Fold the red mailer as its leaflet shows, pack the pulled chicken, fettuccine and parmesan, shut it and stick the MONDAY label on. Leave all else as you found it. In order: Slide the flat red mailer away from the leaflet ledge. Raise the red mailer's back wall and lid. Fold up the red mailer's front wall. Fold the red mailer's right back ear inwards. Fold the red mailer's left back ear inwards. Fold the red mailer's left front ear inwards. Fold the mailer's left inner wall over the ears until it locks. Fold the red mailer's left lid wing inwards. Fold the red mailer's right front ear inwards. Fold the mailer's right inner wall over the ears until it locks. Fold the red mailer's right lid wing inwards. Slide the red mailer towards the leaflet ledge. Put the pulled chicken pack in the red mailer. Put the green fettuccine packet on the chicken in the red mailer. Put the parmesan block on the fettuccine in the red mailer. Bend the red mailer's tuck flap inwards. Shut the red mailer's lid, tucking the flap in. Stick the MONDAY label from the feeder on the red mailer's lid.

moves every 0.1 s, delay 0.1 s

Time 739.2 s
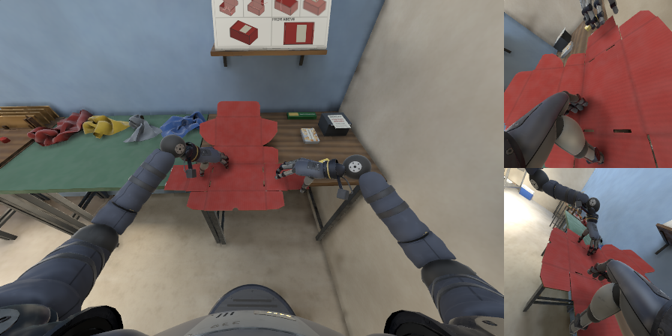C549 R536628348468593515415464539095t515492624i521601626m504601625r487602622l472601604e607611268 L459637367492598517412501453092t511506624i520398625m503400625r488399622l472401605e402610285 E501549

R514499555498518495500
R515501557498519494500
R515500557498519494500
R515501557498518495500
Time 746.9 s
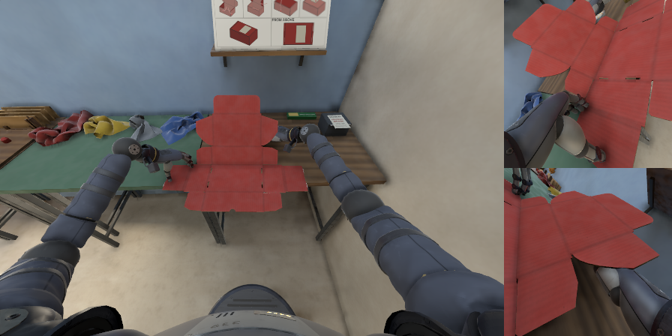C549 R522636405480594527429467562028t555604575i526641600m504653602r483645597l460623585e569601304 L424637365500600503434502425087t515505624i521402625m505404626r488402622l473404607e387606274 E501549

R494495487498488499500 Lm499488500
R492491479497481499500
R490490475496477498500t499501500 Lt502494501l499497499
R490491477497476496500 Lm499488500
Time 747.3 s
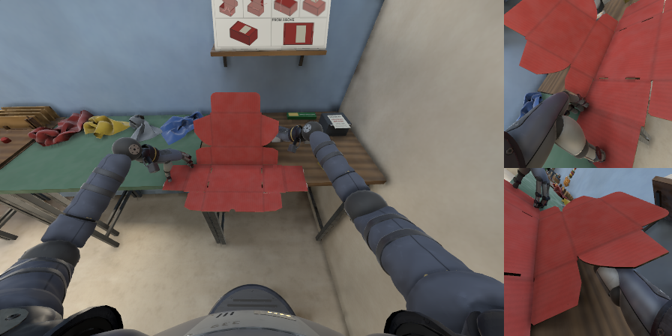C549 R519631395476595519415470543028t554604575i526641600m504653602r483645597l460623585e572600304 L424637365500600503433502425087t515505624i521402625m504403625r488402622l473404606e387606274 E501549

R491496479498476495500t501500500
R492503478500478493500 Lm499487500
R493511478503482492500t502500499
R496519478507489493500
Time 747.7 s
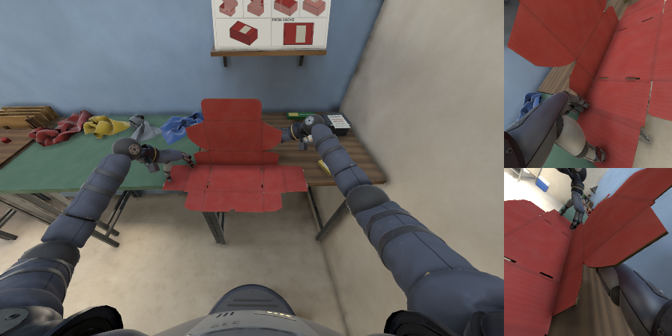C549 R517630385479597512404477516027t553605575i526641600m504653602r483645597l460623585e572598305 L424637365500600503433502425087t515505624i521402625m504403625r488402622l472401605e387606274 E501549

R499523481508495495500 Lm499486500
R499522485506499497500 Lt502494501
R499519491503501498500t503498501 Lm499486499
R499518496 Lt503494501
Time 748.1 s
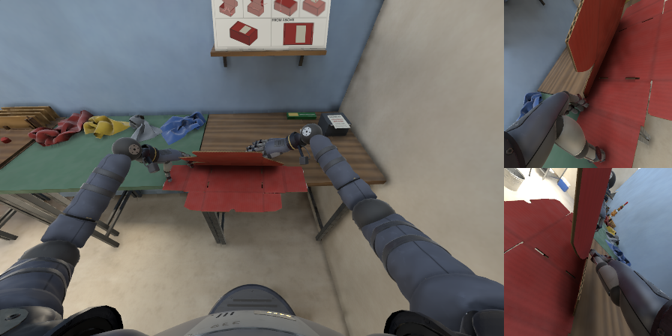C549 R517638377484596521402482508026t552606573i526641600m504653602r483645597l460623585e577606297 L424637365500600503433502425086t514504624i521402625m504403625r488402622l472401605e387606274 E501549

R499516499500500499500t505497502
R499514501
R499513501t511494503
Lt503495501
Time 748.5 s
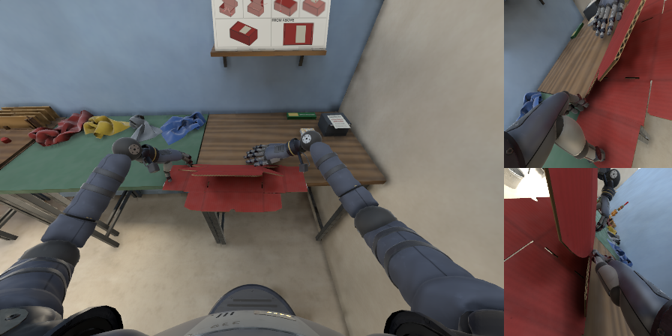C549 R517640375482596521402480509024t548608571i526641600m504653602r483645597l460623585e578608296 L424637365499600502433501425086t515504624i521402625m504402625r488402622l472401605e387606274 E501549

Rt512494504
Rt513494505 Lm498486500
Rt513493505
Rt515492504
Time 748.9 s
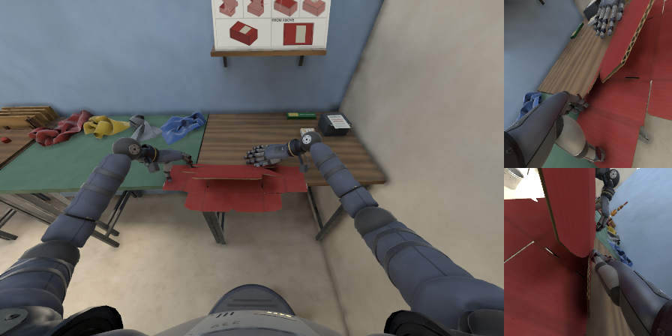C549 R517640375482596521402480509025t549607572i526641600m504653602r483645597l460623585e578608296 L424637365499600502433501425086t515504624i521402625m504402625r488402622l472401605e387606274 E501549

Rt516491504 Lt504496501
Rt517490505
R499510503t518489505i500500499 Lm499486499
Rt517490506
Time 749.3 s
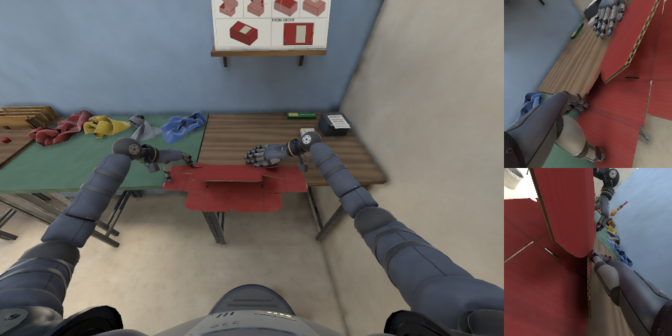C549 R516640375482596520402480509026t551606573i526641600m504653602r483645597l460623585e578608296 L424637365500600502433502426087t515504624i521402625m504402625r488402622l472401605e388606274 E501549

Rt519489505i500500499 Lt504496501
Rt519488505i501504495
Rt515490506
Rt515489505 Lt504496501
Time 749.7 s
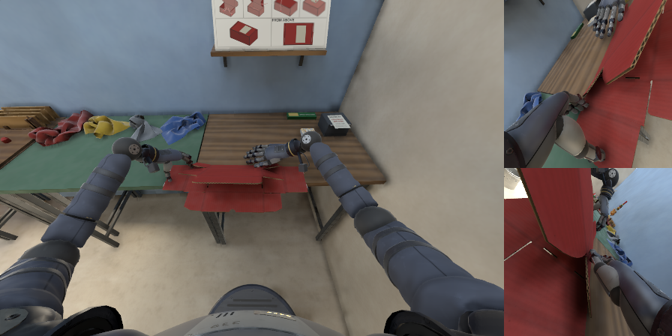C549 R516640375482596520403480510027t554604574i526639602m504653602r483645597l460623585e578608296 L424637365500600502433501425087t515504624i521402625m504401625r488402622l472401605e388606274 E501549

hold
Lm499488499
Ri500503496 L501524500498500499500t504497501
Rt515489504
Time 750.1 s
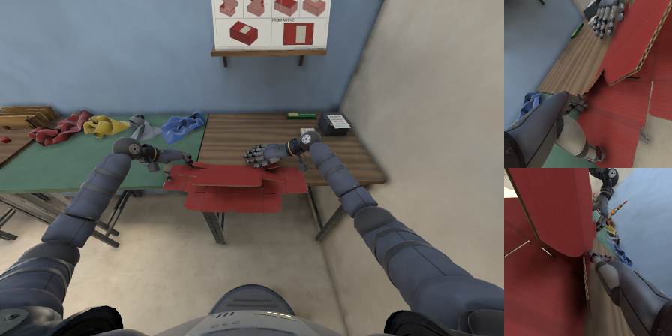C549 R516640375482596520403480510028t555604575i527640601m504653602r483645597l460623585e578608296 L424637365499600502433501425087t515504624i521402625m504401625r488402622l472401605e388606274 E501549

Lm498489500
hold
Rt515489503
Rt513491503
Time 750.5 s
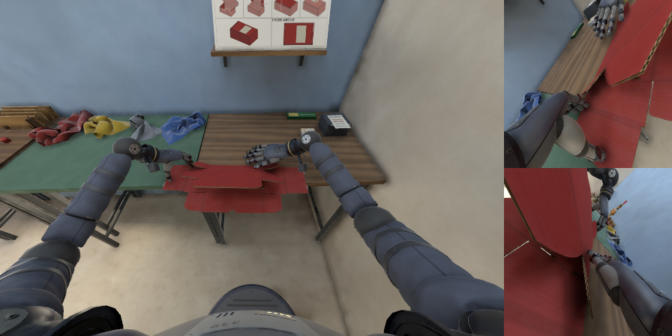C549 R516640375482596520403480510029t555603576i526640601m504653602r483645597l460623585e578608296 L424637365500600502433501425087t515504625i521402625m504401625r488402622l472401605e388606274 E501549

Rt512492503
Rt511492503
Rt513491503 Lm499489500
Rt516489503 Lt504497500
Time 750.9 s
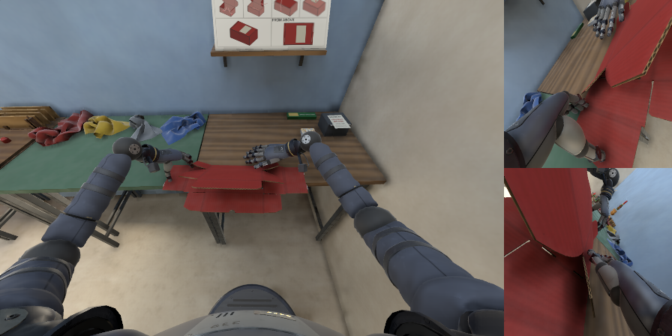C549 R516640375483596520402480510028t555604575i526640601m504653602r483645597l460623585e578608296 L424637365500600502433501425088t515504625i521402625m504401625r488402622l472401605e388606274 E501549

Rt516490503 L499503504499500500500
Lm499490500
Rt511491503 Lt501500500
Rt494504499 Lt498501500m500508500
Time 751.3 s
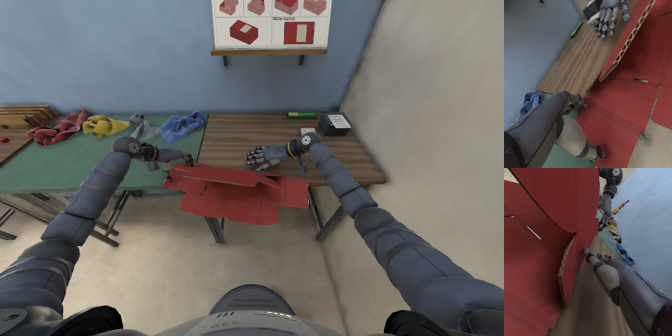C549 R517643374484597520402482509037t569595577i526640601m504653602r483645597l460623585e579608293 L424637365499600501433500425092t519504624i521402625m503391625r488402622l472401605e388605273 E501549

Rt488509497 Lt497500500m501510500
Rt488507498 Lt497500500m501508500
Rt490506497
Rt495503498 L500501501m500503500
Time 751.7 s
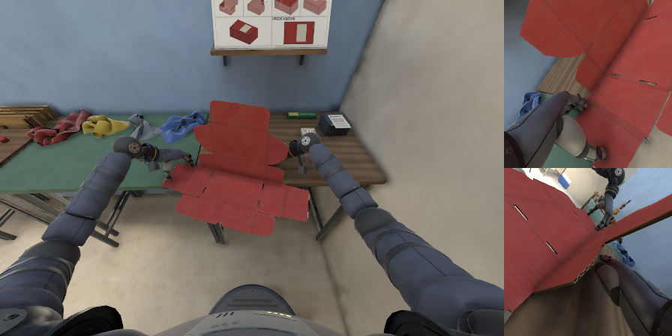C549 R517642374484596521402482508030t558602576i526640601m504653602r483645597l460623585e578608294 L424637365499600501434501425088t517504624i521402625m504399625r488402622l472401605e388605273 E501549

Rt499501500 Lt497500500m500503500
Rt501500500 Lm500504500
hold
Rt501500500
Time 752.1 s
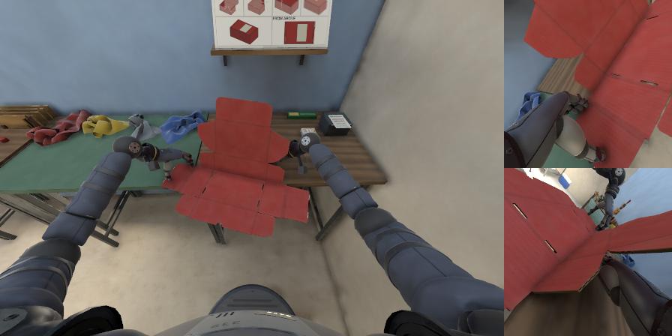C549 R517643374485596521402482508028t556604574i526640601m504653602r483645597l460623585e579608293 L424637365500600501434500425088t515505624i521402625m504401625r488402622l472401605e388605273 E501549

R500498501t501499500 Lt498502500i500497500m501500501r500497500l500498499
R499493503 Lt499503500
R498486508498500501500t499501500 Li500497500m501499501
R498479515495500502500t498501500 Li500499500
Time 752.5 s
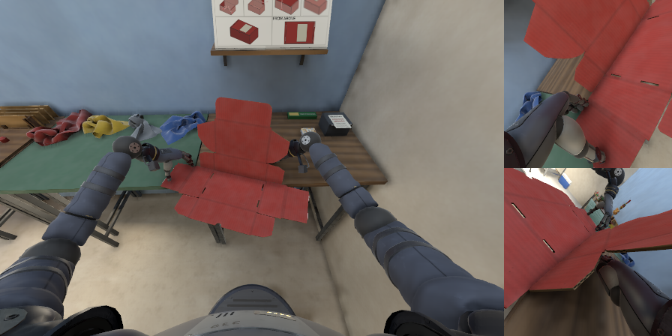C549 R517641375484597521402482508029t558603574i526640601m504653602r483645597l460623585e578606295 L424637365499600501433501425092t514507624i521399625m504401626r488399622l472400605e388605273 E501549

R499475522493502504500 Li500501500m500499500
R501476527492508506500 Lt501500500m500499500
R505483529493514507500
R509490528496520507500 Lm500498500
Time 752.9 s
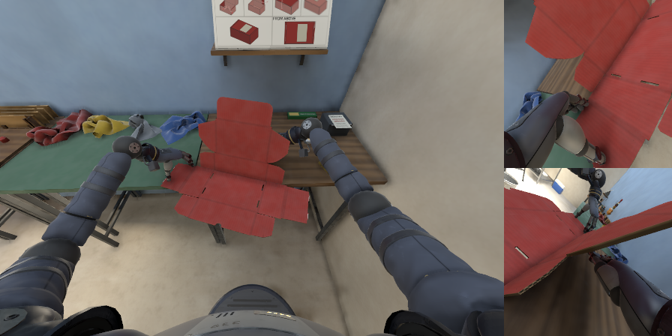C549 R517631385479597512404477518028t556604574i526640601m504653602r483645597l460623585e572597304 L424637365500600501433501425093t514508624i521399625m504400626r488399622l472400604e388605273 E501549

R511495524498521505500 Lt501500500
R510495519500517503500
R507496513501511502500 L501499497499501500500
R504498506501505501500 L504498493499503499500m500500499
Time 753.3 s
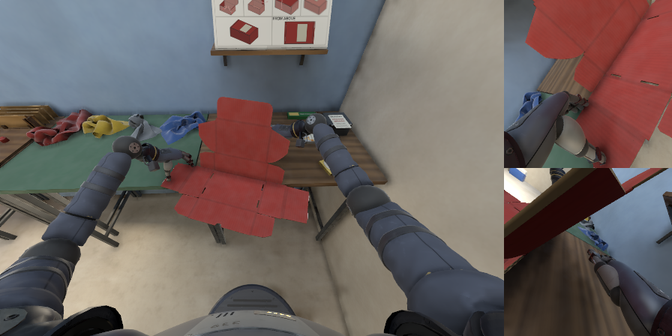C549 R520628394476596516414471543028t556604574i526640601m504653602r483645597l460623585e573597303 L424637365499600501433500425094t514508624i521399625m504399626r488399622l472400604e388605273 E501549

L511494487501508500500t501499500
R500500500 L520490482503516502500
L528487480504521504500
L531488481504523504500
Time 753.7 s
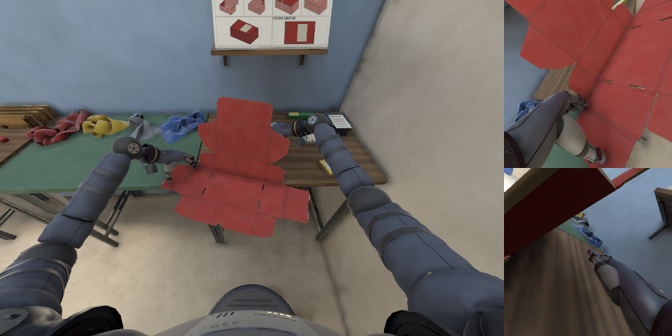C549 R521628395476596516415471545028t556604574i526640601m504653602r483645597l460623585e573598303 L430634359498600503422501438092t515507624i521399625m504399625r488399622l472400604e387605272 E501549

L536492487505524503500
L543499496505524502500
L546505503504523501500
L544507508504521501500
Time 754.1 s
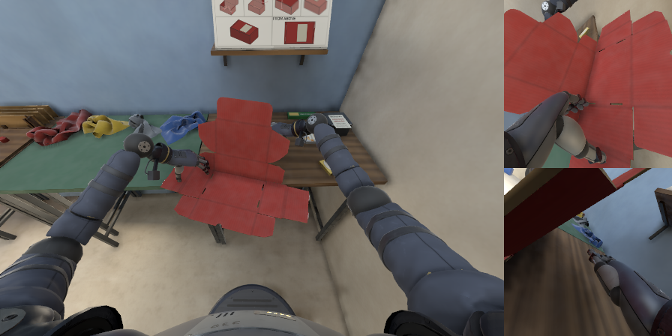C549 R521628395476596517415471544028t556604574i526640601m504653602r483645597l460623585e573598303 L447632355496599512405500468092t515507624i521399625m504399625r488399622l472400604e393606278 E501549

L534506513504519501500
L519505519503517500500
L508506520501513499500
L503508516501509499500
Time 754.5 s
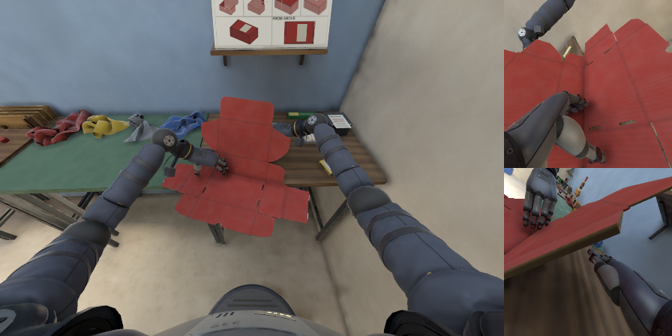C549 R521628395476596517415471544028t556604574i526640601m504653602r483645597l460623585e573598303 L458634362499599517400500495092t515507624i521399625m504399625r488399622l472399604e402605288 E501549

L502510509501505500500
L501510504500502500500
L500510501
L499514500r499500500
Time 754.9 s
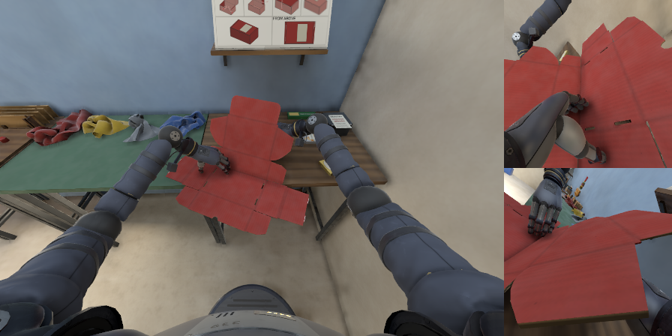C549 R521628395476596517415471544028t556604574i526640601m504653602r483645597l460623585e573598304 L460637365502598518400501502093t515507624i521400625m504399625r488399622l472399604e405605291 E501549

L499517500
R500502502 L499519500499500501500
R504503502500502500500 L499520501t501499501
R510503502500505499500 Li501499500
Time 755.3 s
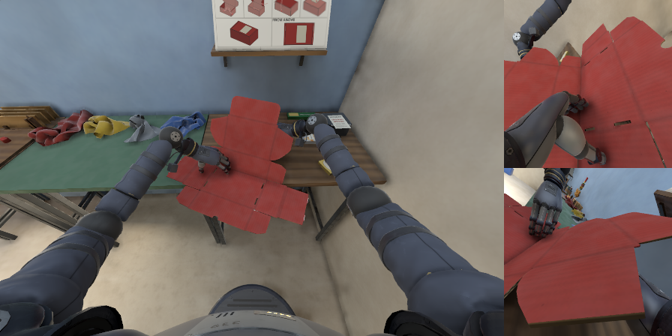C549 R521627396476595517415470544028t556604574i526640601m504653602r483645597l460623585e573598304 L460637366502598519400502502093t514508624i520400625m504399625r487399622l472399604e405605291 E501549

R519504501500509499500 Lt501498501
R530503499500513500500 Li501498500
R537504496500516500500
R537504494500519499500 Li502497500
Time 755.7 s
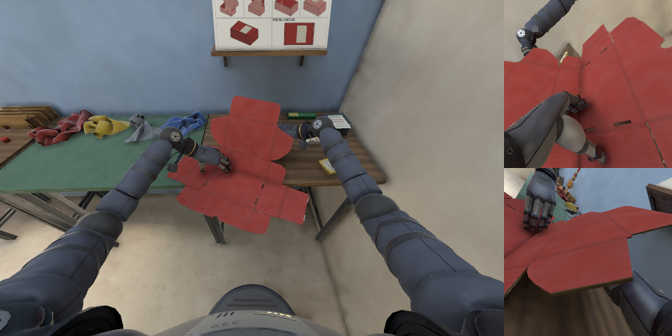C549 R531628394479595521423470557028t556604574i526640601m504653602r483645597l460623585e583604297 L460637366503598519400502502093t514508624i520401626m504399625r487399622l472399604e405605291 E501549

R533504493500520499500
R529504492501520499500 Lt502497500
R522504494501517499500 Lt501496501i501500500m500501501
R515504496500513499500 Lt501492502i501503501m500503501
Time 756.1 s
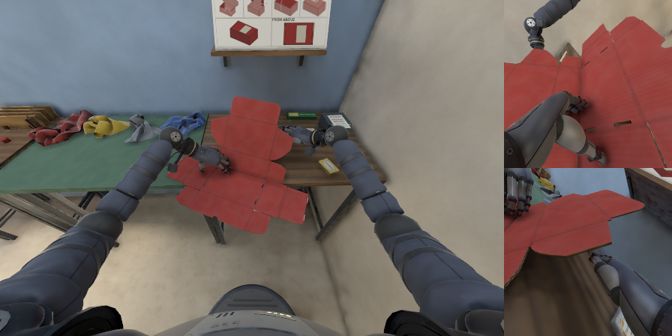C549 R545628390487595528442470576028t556604574i526640601m504653602r483645597l460623585e591609287 L460637366502598519400502502094t514509624i520399626m504399625r487399622l472399604e405605292 E501549

R508503500499507500500 L498519501t501489503i501505501
R503503502499503500500 Lt501490502i501504501
Lt501488502i501505501m500503500
hold
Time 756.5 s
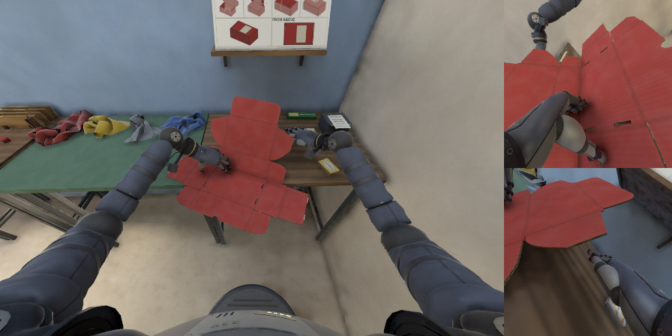C549 R549628388490595529450470581028t556604574i526640601m504653602r483645597l460623585e592610285 L460637366502598519400502502093t514508624i520399626m504400626r487399622l472399604e405605291 E501549

hold
Lt501491502i501505501m500501500
Lt501493502i501504501
R501502503 Lt501494501m500499500
Lt501495501i501503500
Lt501496501i501502500
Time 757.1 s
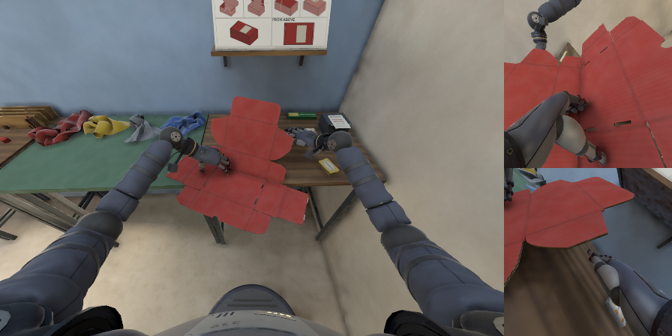C549 R549628388490595529449470581028t556604574i526640601m504653602r483645597l460623585e593610284 L460637366502598519400502502093t514508624i520399625m504401625r487399622l472399604e405605291 E501549

R500503504 Lt501496501
Lt501496501
Li501502501
Rt510492504i499498501m500498502r500500501
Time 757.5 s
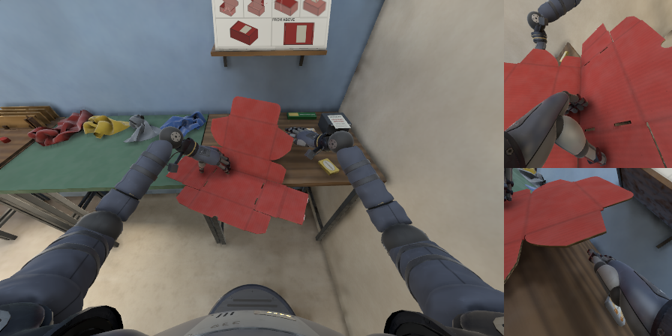C549 R549628388490595529449470581028t556604574i526640601m504653602r483645597l460623585e593610285 L460637366502598519400502502094t514509624i520399625m504401625r487399622l472399604e405605291 E501549

Rt522467521i497487512m500488511r501495506l501499502
Rt514438538i496480516m500472518r502487512l503497504
Rt479416544i496473517m500468517r504472520l507491510
Rt441416529m500469511r504475515l510485514
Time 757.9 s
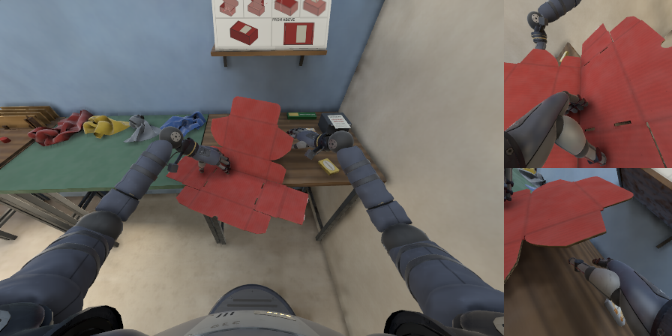C549 R549628388490595529449470581064t571544613i522619618m504626620r485630611l464619590e593610285 L460637366502598519400502502094t514509624i520399625m504401625r487399622l472399604e405605291 E501549

Rt450446511i499487506m500481505l508488510
Rt469473498m500490502r501488504
Rt488491498l502496503
R500502502t494504500i500496501m500494500r500490502l501496503
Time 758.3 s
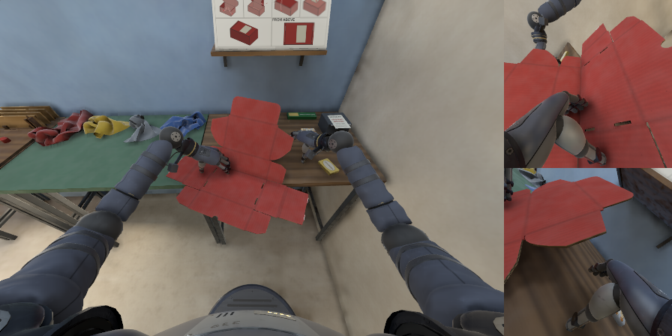C549 R549628388490595529449470581096t518489624i521606624m504607625r488609621l471604602e593610285 L460637366502598519400502502094t514509624i520399625m504401625r487399622l472399604e405605291 E501549

R503501495499498500500t497515501i500488501m500487500r500486501l501491505 Lt501497501
R507500486499496501500t499514501i500486501m500488500r500487500 Lm500499500
R513497472498494502500i500488500m500488500r500488500l500491504
R517496461497492503500t500505500i500496500m500495500r500495500l500496502 Li501501500
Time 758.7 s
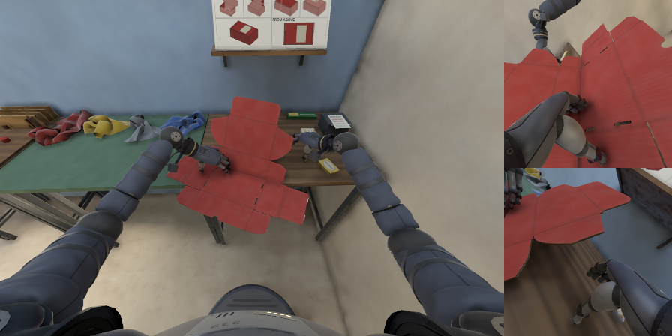C549 R552627381488595527446470579073t515503626i521591625m504593625r488593621l472595607e598610279 L460637366502598519400502502094t514509624i520399625m504400625r487399622l472399604e405605291 E501549

R514495455498490503500t500500498i500497500m500495500r500496500l500496501
R507497454498489503500i500499500m500499500
R496499454498489503500t500502500i500494500m500496500
R487501454499488503500t500501500i500499500m500499500 L497519501
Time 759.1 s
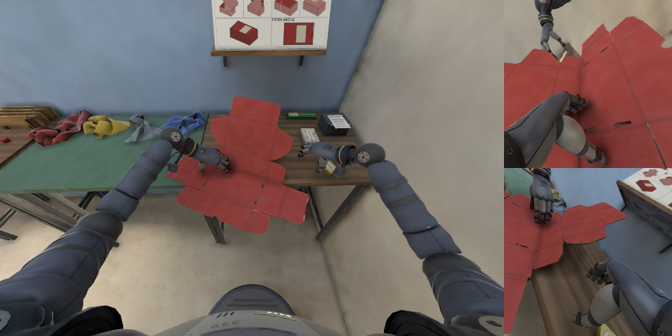C549 R555625360480595524436469570068t515504625i521587625m504588625r488589621l473587610e610609264 L460637366502598519400502502094t514509624i520399625m504400625r487399622l472399604e404605291 E501549

R479503454500487502500t500507500i500497500m500498500
R475504455501487502500t500500499i500503500m500501500
R473504455501487502500t500499500i500502500
R473505455500487502500t500497500
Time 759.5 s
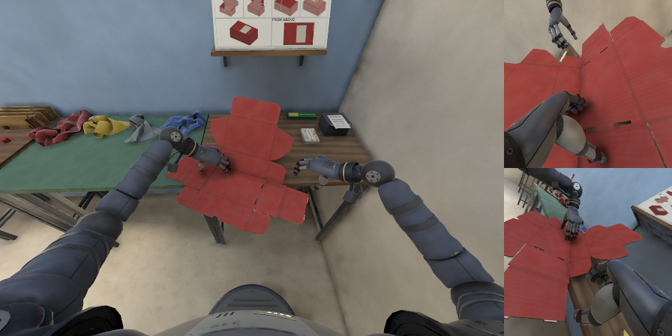C549 R545625339473594521425466557066t515507624i521587626m504588625r488589621l473587610e615609252 L460637366502598519400502502094t514509624i520398625m504400625r487399622l472399604e404605291 E501549

R472505456500488503500
R470506459501488502500
R466507462500488501500
R463509467499488501500
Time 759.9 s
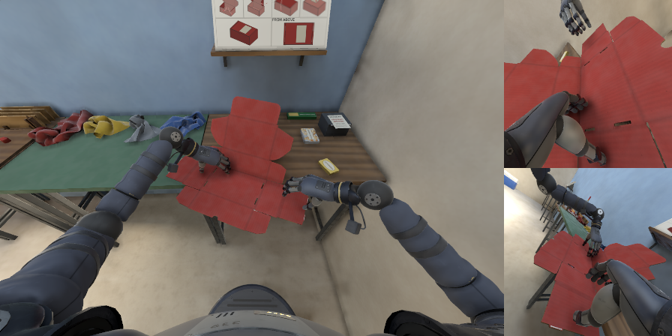C549 R532627320468593518417463542067t515506624i521588626m504588625r488589621l473587610e616610244 L460637366502598519400502502094t514509624i520398625m504400625r487399622l472399604e404605291 E501549

R464512473499490501500
R468516480499492500500
R479520492500495500500
R491523502
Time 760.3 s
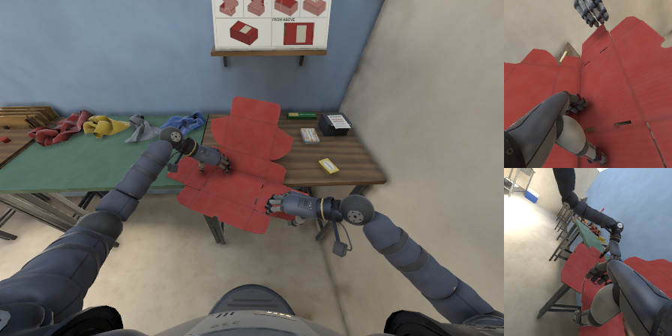C549 R520633310465593514413463532067t515506624i521588626m504588625r488589621l473587610e611615243 L460637366502598519400502502094t514509624i520398625m504400625r487399622l472399604e405605291 E501549

R498521506
R500515507499500500500
R500508507
R502503509 L497518501498499501500
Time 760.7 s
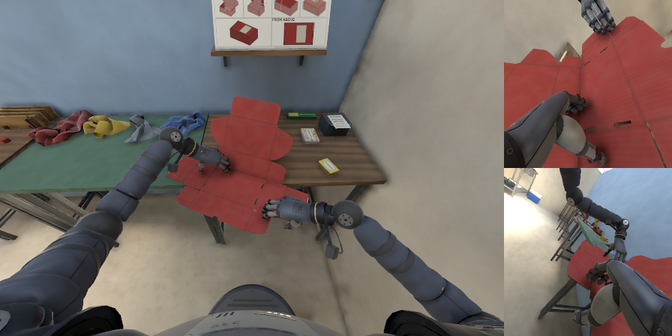C549 R519639312465593513413462532067t515506624i521588626m504588625r488589621l473587610e610616243 L460637366502598519400502502094t514509624i520398625m504400625r487399622l472399604e404605291 E501549

R505501513 L497517501498498501500
R507501517 L497516501499497501500
R508501518 L498515501499496501500
R509501519500499500500 L498515501498495501500
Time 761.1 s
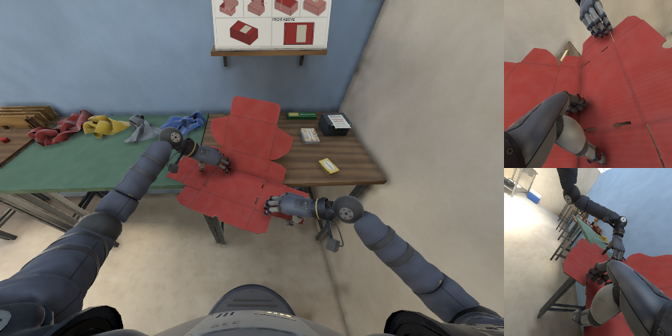C549 R522639316465593513413463532067t517506625i521588626m504588625r488589621l473587610e610615245 L460637366501598519400502499094t513508624i520398625m504399625r487399621l472399604e404606290 E501549

R510501519t498500500 L497515501498494501500
R510501518t497500500 L497515500498493501500
R509501518 L497515499499493501500
R509501518t497500500 L497515499499494501500
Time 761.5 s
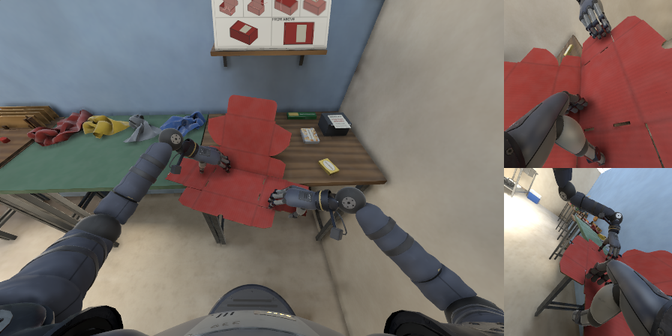C549 R526639323465593513413462531068t517505625i521588626m504588625r488589621l473587610e610614249 L460637366500598519401502489094t511508624i520398624m504399625r487399622l472399604e403607289 E501549

R509501520500499500500t497500499 L497515499498494501500
R509502520t496500499 L497515499498493501500
R508501521 L497515499498493500500
R508501521500499500500 L497515499498493500500
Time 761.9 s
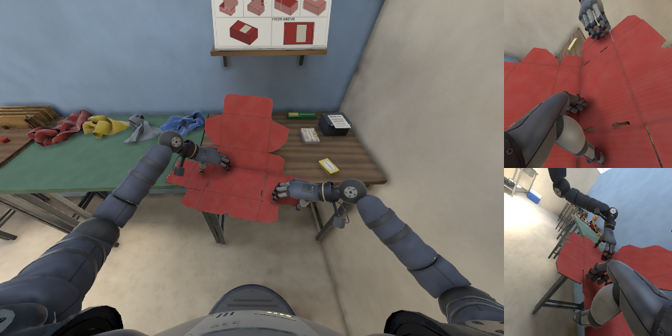C549 R530639330464593513413462530067t515506624i521588626m504588625r488589621l473587610e610614253 L460637366498598519402502480094t511507624i519397624m504399625r487399622l472399604e403608287 E501549

R508501521t497499500 L497514498498493500500
R507501521 L497514498498494500500
R507501521499499499500 L497514498498494500500
R506501520 L497514498498493500500
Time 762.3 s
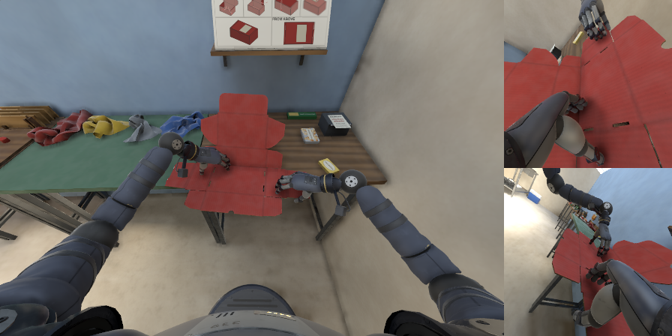C549 R534639339465593512412463529067t515506624i521588626m504588625r488589621l473587610e608614259 L460637366496598519405502469094t510507624i519397624m504399625r487399622l472399604e402608286 E501549

R506501521500499500500t498499500 L498514498498493500500
R505501520 L497514498498494500500
R504501516 L497514498498495500500
R503500512
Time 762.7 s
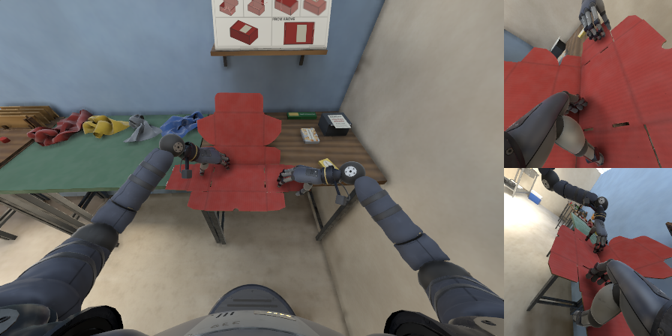C549 R536639345464593512412462529068t515505624i521588626m504588625r488589621l473587610e605613264 L460637366494598518408502462094t510507624i519397624m504399625r487399622l472399604e402609284 E501549

R502495506 L497514498498498500500
R501489502500501500500
R501482500500502499500
R500477501500503498500
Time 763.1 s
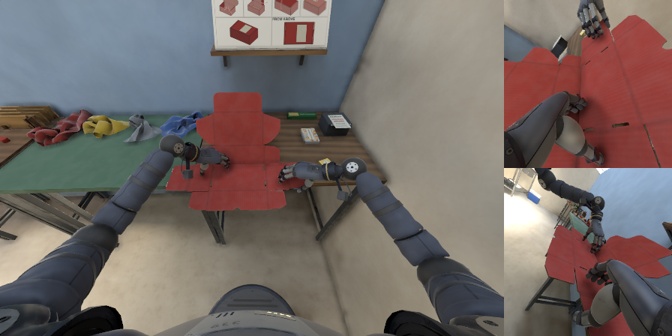C549 R537634346465593512412463530069t514504624i521588626m504588625r488589621l473587610e607612265 L459637366494598518408502461094t510507624i519397624m504398625r487399622l472399604e402610284 E501549

R498482513500505491500
R497492526499507484500
R496501535499508480500t501501500
R496505538499509478500t502501500
